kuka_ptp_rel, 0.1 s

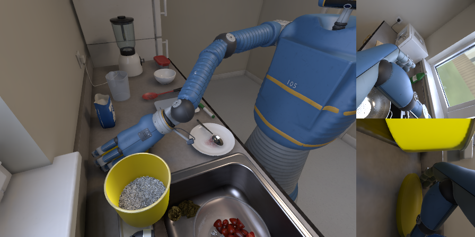R joints 94 -12 57 39 -124 -54 31, 983 18 15, 39 -62 -68, 86 50 3, 154, tips 24 -30 188, 36 182 188, 7 181 190, -22 179 188. L joints 128 89 67 126 24 85 -12, 665 691 370, 98 10 -18, 13 -98 15, 154, tips 26 17 196, 37 -167 198, 7 -168 200, -22 -169 194. Torso joints 236. Camera 936 543 574, -26 -73 -63, -94 34 0

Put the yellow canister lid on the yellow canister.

R: PTP_REL {A1 0.14, A2 0.09, A3 0.03, A4 0.18, A5 0.04, A6 -0.06, A7 0.00}
R: SET_index({index_x 0.3, index_y -1.0, index_z 0.9})
R: SET_ring({ring_x 0.1, ring_y -0.9, ring_z -0.1})
